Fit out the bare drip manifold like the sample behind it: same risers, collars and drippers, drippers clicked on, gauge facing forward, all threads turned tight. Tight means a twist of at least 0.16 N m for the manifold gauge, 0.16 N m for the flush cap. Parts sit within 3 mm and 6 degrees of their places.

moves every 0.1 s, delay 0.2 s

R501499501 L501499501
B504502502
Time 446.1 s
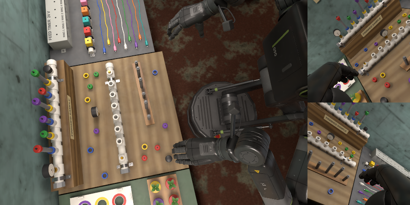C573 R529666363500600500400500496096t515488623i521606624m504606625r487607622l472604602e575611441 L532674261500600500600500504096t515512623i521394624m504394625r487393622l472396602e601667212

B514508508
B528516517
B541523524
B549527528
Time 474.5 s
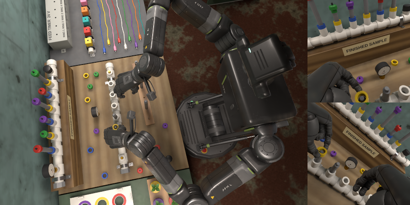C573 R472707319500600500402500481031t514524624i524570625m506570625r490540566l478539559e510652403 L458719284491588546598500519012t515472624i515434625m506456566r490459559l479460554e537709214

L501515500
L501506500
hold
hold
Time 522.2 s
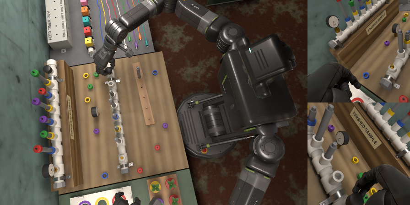C573 R445725355500600500425500434024t515526625i523565625m506566625r490543556l478542551e518689426 L476707218508597523594500467026t515481624i515424625m506456574r490459566l479460559e563696189

hold
R502495500
hold
hold
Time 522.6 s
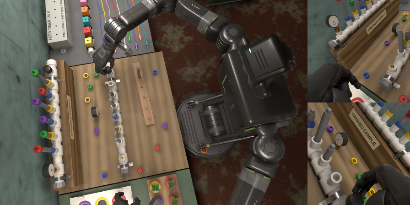C573 R444723355500600500425500434024t515526625i523565625m506566625r490543556l478542551e517688426 L476707218508597523594500467026t515481624i515424625m506456574r490459566l479460559e563696189

Rt500518495i499493498m500491497
hold
hold
R500499501499500500500
R500500502497500499500
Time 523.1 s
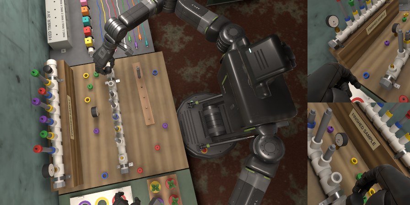C573 R445723355500600500425500434024t514526625i523566625m506566625r490543556l478542551e517688426 L476707218508597523594500467026t515481624i515424625m506456574r490459566l479460559e563696189

R500502502496500498500
R500504502
R500505501
R501505501
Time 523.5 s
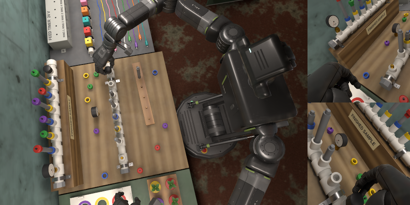C573 R444724356502600496425499434024t514526625i523566625m506566625r490543556l478542551e518689426 L476707218508597523594500467026t515481624i515424625m506456574r490459566l479460559e563696189

R501505500t502519495m500491496
R501505500
R501506500
hold
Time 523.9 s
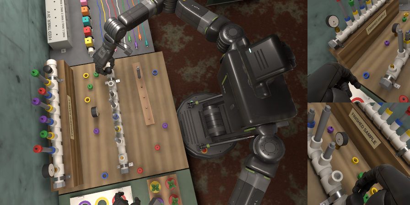C573 R444726356502600496425499434024t514526625i523566625m506566625r490543556l478542551e518690426 L476707218508597523594500467026t515481624i515424625m506456574r490459566l479460559e563696189

R501499500
hold
hold
hold
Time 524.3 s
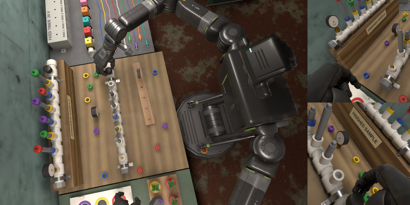C573 R444727356502600496425499434024t515526625i523565625m506566625r490543556l478542551e518690426 L476707218508597523594500467026t515481624i515424625m506456574r490459566l479460559e563696189

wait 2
R500499500500508500500
R500499500500515500500
R500499500500519500500
R500499500500520501500
